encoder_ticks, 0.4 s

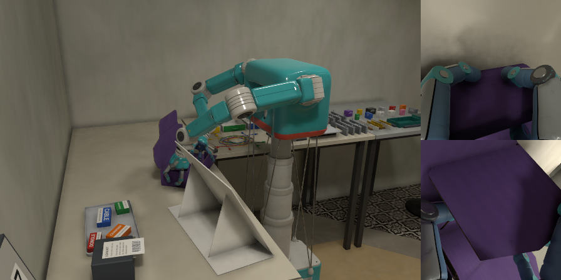R joints 52 47 -89 114 -4 -33 73, 424 -52 862, 52 65 -55, 33 43 84, 65, tips 0 -38 120, 94 0 110, 0 40 123, -90 0 114. L joints 87 31 -109 76 90 -39 -105, 553 106 849, 25 -17 -95, 96 19 22, 22, tips 0 25 121, 24 0 120, 0 -11 119, -10 0 120. Torso joints 496. Base. Camera 837 1508 1538, -28 -90 -34, -95 31 -1
2645,2579,1041,3344,1997,1677,2881,65,0,-38,120,94,0,110,0,40,123,-90,0,114,3034,2398,805,2909,3068,1606,859,22,0,25,121,24,0,120,0,-11,119,-10,0,120,496,0,0,2048

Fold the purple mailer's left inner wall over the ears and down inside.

2632,2572,1043,3328,1986,1688,2883,84,0,-57,121,93,0,111,0,40,123,-89,0,115,3004,2463,801,3028,2689,1732,1195,21,0,23,120,21,0,119,0,-10,119,-9,0,120,496,0,0,2048
